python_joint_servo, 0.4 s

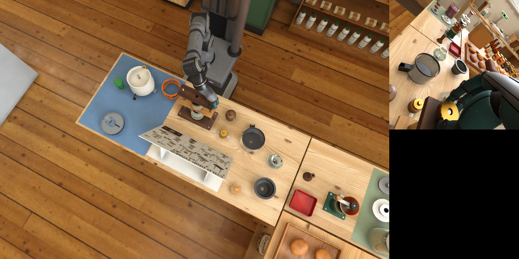R joints -7 11 16 65 23 79 -46, 438 232 270, 0 0 -100, 37 93 0, 21, tips 12 22 104, 19 57 105, 2 55 105. Torso joints 374. Base. Camera 848 397 1346, -23 -15 -96, -46 89 -3
arm.servo_j([-0.128, 0.191, 0.277, 1.127, 0.406, 1.371, -0.795])
arm.gripper.move(0.021)
arm.move_thumb(0.012, 0.022, 0.104)
arm.move_index(0.019, 0.057, 0.105)
arm.move_middle(0.002, 0.055, 0.105)
torso.move(0.374)
base.move(0.000, 0.000, 0.000)

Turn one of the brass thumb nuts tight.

arm.servo_j([-0.205, 0.063, 0.259, 1.277, 0.179, 1.187, -0.324])
arm.gripper.move(0.006)
arm.move_thumb(0.018, 0.057, 0.087)
arm.move_index(0.017, 0.030, 0.094)
arm.move_middle(0.003, 0.042, 0.099)
